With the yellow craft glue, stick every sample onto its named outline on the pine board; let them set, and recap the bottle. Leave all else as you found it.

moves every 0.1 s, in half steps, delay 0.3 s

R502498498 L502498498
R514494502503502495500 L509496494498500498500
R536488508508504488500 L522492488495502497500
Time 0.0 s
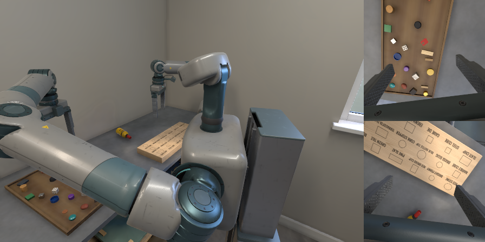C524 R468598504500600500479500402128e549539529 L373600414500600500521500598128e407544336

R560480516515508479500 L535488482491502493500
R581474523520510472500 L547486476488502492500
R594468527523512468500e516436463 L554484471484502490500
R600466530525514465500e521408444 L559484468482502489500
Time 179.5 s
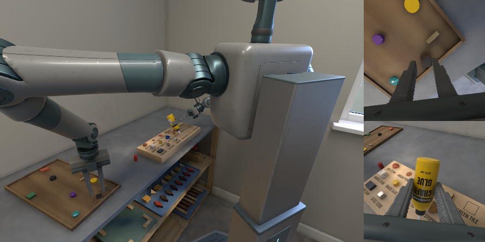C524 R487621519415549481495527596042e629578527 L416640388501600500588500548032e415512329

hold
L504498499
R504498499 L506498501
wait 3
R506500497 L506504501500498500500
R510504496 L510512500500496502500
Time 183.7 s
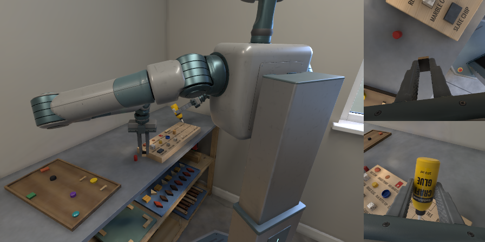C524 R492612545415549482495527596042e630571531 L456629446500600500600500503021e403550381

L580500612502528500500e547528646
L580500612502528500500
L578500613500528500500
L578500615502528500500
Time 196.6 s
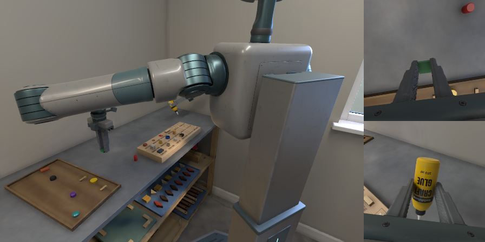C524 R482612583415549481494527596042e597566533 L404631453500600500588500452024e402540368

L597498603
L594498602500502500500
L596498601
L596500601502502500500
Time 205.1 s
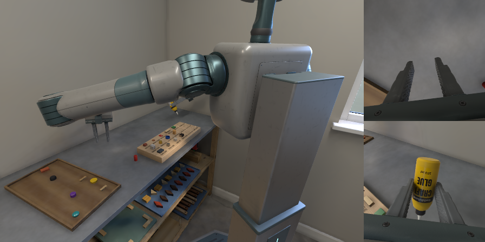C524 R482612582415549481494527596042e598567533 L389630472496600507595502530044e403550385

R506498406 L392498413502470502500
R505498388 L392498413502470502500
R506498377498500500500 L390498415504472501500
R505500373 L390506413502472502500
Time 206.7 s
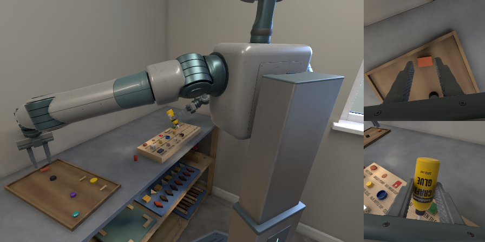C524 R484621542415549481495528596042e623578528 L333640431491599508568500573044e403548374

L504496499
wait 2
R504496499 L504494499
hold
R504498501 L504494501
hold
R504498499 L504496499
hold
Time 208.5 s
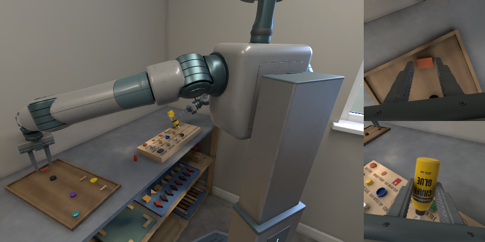C524 R486623541415550482495527596042e624578528 L333645431491599508568500573044e403549376

hold
hold
hold
hold
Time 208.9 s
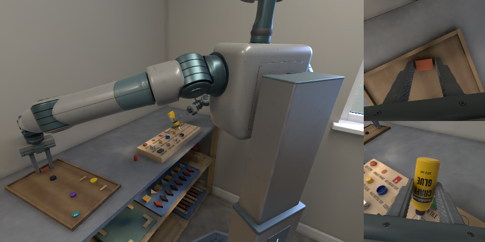C524 R487624541415550482495527596042e625579527 L334648431491599508568500573044e404551377

hold
R504500499
hold
hold
hold
L504496499500500500485
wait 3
R500488500 L502480498500500502495
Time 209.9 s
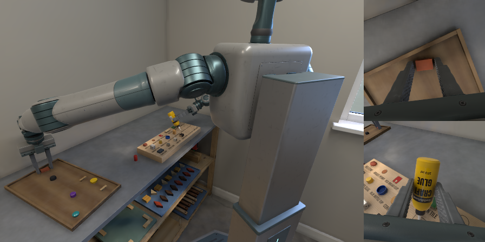C524 R487624541415549482495527596042e625579527 L334648431491599508568500573033e404551377

R494466501 L502452498
R494440513 L511420504
R499424531 L529398515502498500500
R516432556 L558406533
R536454579 L586432550500498498500
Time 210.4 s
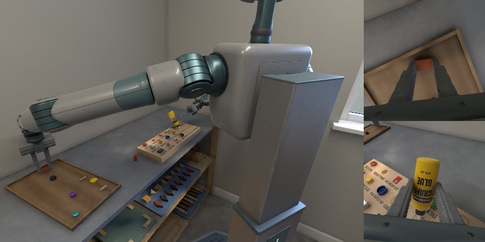C524 R486623541415550482495527596042e625578528 L333646432491599508568501573033e403550376

R550478595 L609464567500498498500
R560492601 L618484575500496498500
R559496598 L622494577
R555498588 L622498577500496498500e501508516
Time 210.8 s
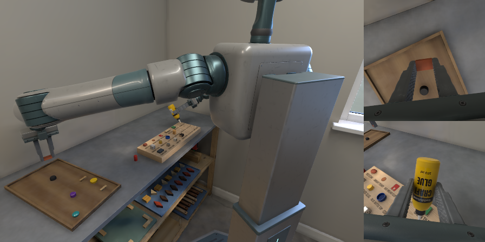C524 R488612549415550482495527596042e625572531 L341632436490599509568500574033e402542368

R545496572 L624500576502496500500e498512527
R536496555 L624500576502496500500e498516537
R524498534 L624500576500496500500
L623498579500496498500
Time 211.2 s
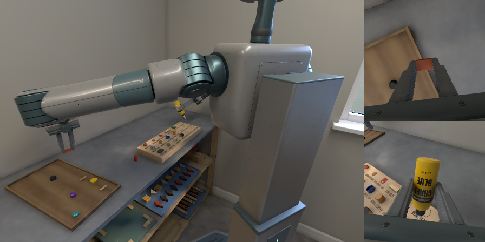C524 R497612565415549481495527596042e626572531 L360630448490599508566500575033e402542368

R507498507 L623500579
L623498579502496500500
L622500577500496500500
L622498577500496500500
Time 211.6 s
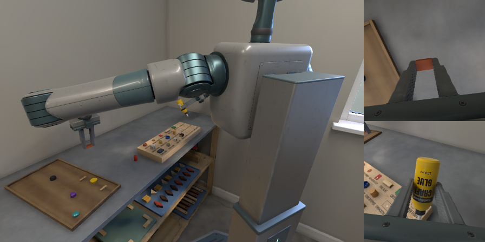C524 R501612572415550482495527596042e626571531 L380630461490599508564500577033e402545374

L623500579e511536587
L625500578500496500500
L623498579
L624498576500496498500
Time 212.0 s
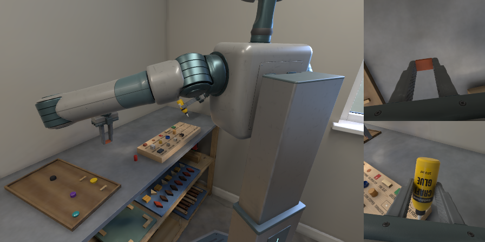C524 R501612573415550482495527596042e626570532 L400631474490599508562500578033e403551384

L622498577502496500500
L622500577
L622500577502496500500e543534610
L622500577
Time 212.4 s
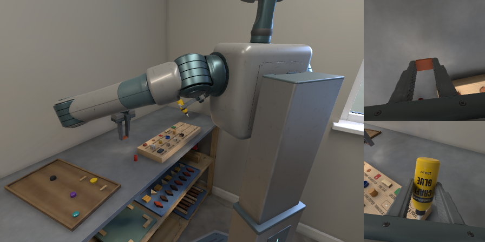C524 R502612573415550482495527596042e626571532 L420631487490599507561500579033e406557399

L622500577500496500500
L622500577
L623500579500496500500
L622500577
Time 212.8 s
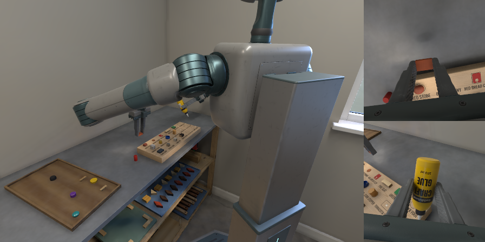C524 R502612573415550482495527596042e626570532 L440631500490599508559500581033e413563416

L622500577502496500500e579518610
L622498577502496500500e583512606
L620498577502496500500e591510604
L620498577502496500500e596508601
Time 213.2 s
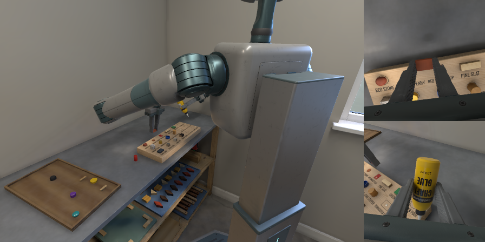C524 R502612573415550482495527596042e626570532 L460632513490599507557500582033e424568434

L618500573e599506593
L609500569502496500500e597502585
R499496496 L593498557e585498569
L572498543
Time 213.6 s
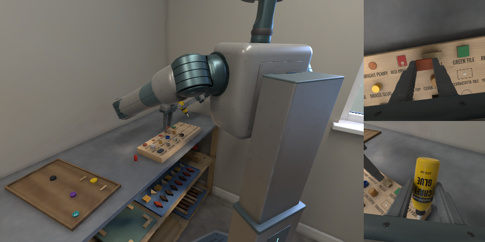C524 R502612573415550482495527596042e626570532 L480632525490599507555500583033e438570451

L549498528
hold
hold
hold
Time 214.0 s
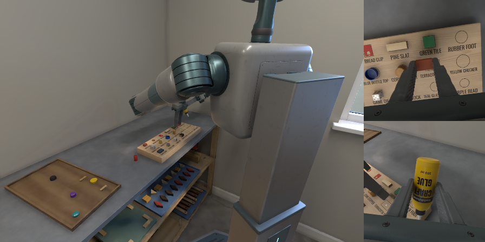C524 R502612573415549482495527596042e626570532 L496632536489599507554500584033e452570463

hold
hold
hold
R499496496 L497500496
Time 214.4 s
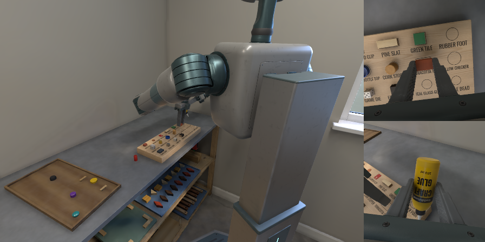C524 R502612573415550482495527596042e626570532 L500632538490599507554499584033e455570465

R497496496 L495502495
hold
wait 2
R499496496
hold
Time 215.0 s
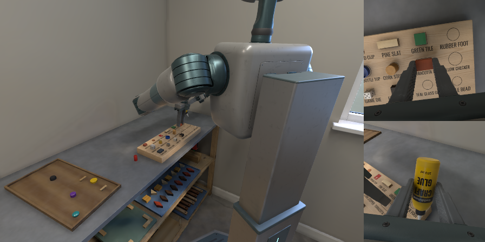C524 R502612573415550482495527596042e626570532 L499633538490599507554499584033e455571465

hold
L503510495
L507526493498500500500
L509536490
L505532493
L503524493
L501520496
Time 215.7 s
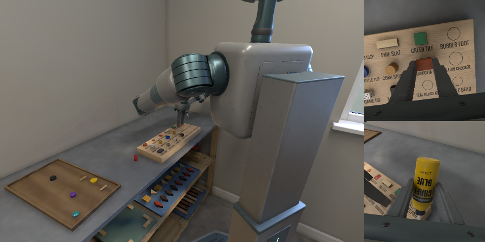C524 R501612573415550482495527596042e626570532 L500635537490599507554500584033e455571464

L499514496
hold
hold
L500500498500500500510
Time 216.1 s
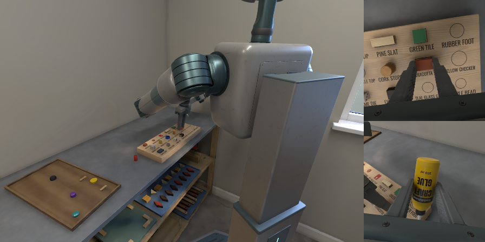C524 R501612573415550482495527596042e626570532 L500640537490599506554501584033e457574464

hold
hold
L499476496
L499448494
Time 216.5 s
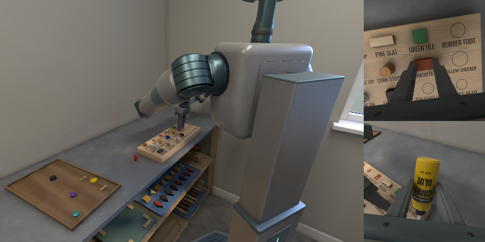C524 R501612573415550482495527596042e626570532 L500641537490599506554500584043e457574463

L488428476
L473426448500504500500e446474481
L453446417498506498500
L440468395498508498500
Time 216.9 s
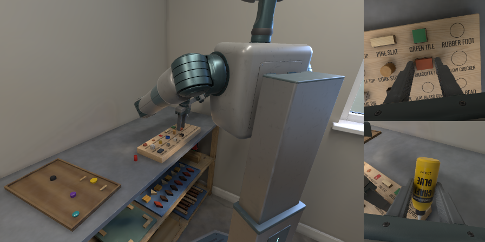C524 R501612573415549482495527596042e626570532 L500638537490599506554500584043e457573464

L433488379498510498500
L430498374498510498500
L430502372498510498500
L430502372496510499500e415496393
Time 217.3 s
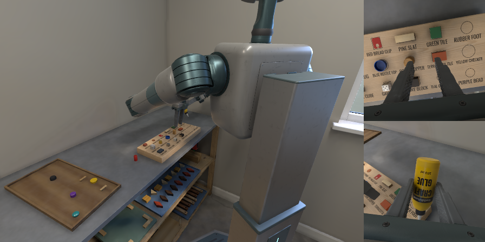C524 R501612573415549482495527596042e626571532 L494628526490599506556500583043e446571458

L430502372496510499500
L430502372496510499500
L432504372496510499500
L432502374496512499500
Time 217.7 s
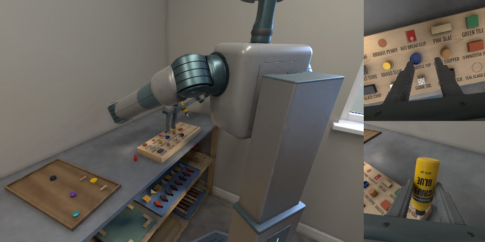C524 R501612573415550482495527596042e626570532 L483628506491599507561500579043e431572441

L432502374498512498500
L432502374498510498500
L432502376498510498500
L432500376496510499500e452444362
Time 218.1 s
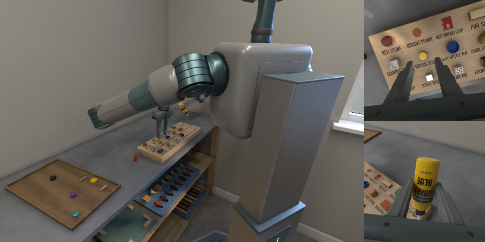C524 R501612573415550482495527596042e626570532 L471629486492600506566501576043e418570421

L432500376496510499500
R502498498 L432500376496510499500
L432500376498510498500
L432500376498510498500
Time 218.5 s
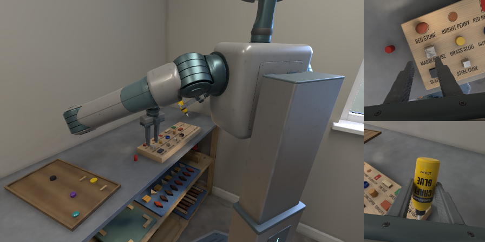C524 R501612572415550482495527596042e626570532 L459629466494600505570501571043e409564397

L432500376498510498500
L434500375498510498500
L434500375498510498500
L434500375498510498500
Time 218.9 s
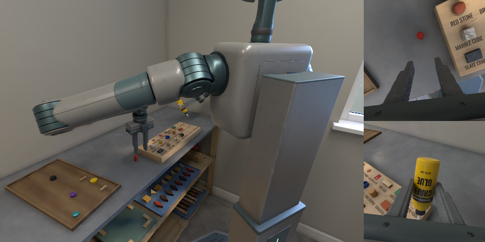C524 R501612572415550482495527596042e625570532 L448630446495600504574501567043e404551373

L432500376498510498500
L432500376498510498500
R498498478 L432500376498510498500
R493498448 L432498376498510498500e542398424
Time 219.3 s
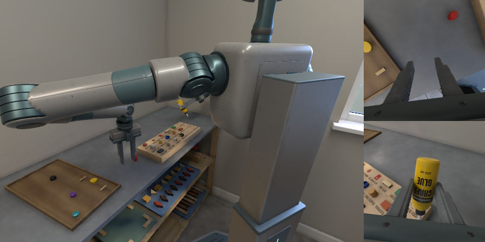C524 R501612572415550482495527596042e625570532 L436630425496600503578501563043e405534351

R487500413 L434498375498510498500e542404438
R483500385500500502500 L432500376498510500500e542414446
R480500368 L434506375498510500500
R476498360 L435516377498512498500
